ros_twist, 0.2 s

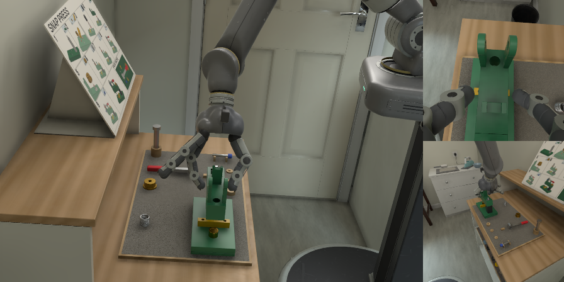R 504 433 907, -10 58 -81, 98 18 1, 50, tips 0 -38 176, 30 124 158, 0 36 179, -30 123 158. Camera 389 1464 1546, 11 -88 -46, -98 -17 7

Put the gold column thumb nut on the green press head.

twist: {linear: {x: 0.001, y: -0.002, z: 0.143}, angular: {x: -0.09, y: -0.02, z: 0.23}}
gripper: {position: 0.050}
thumb: {thumb_x: 0.000, thumb_y: 0.000, thumb_z: 0.000}
index: {index_x: 0.000, index_y: 0.005, index_z: -0.002}
middle: {middle_x: 0.000, middle_y: 0.000, middle_z: 0.000}
ring: {ring_x: 0.000, ring_y: 0.000, ring_z: 0.000}
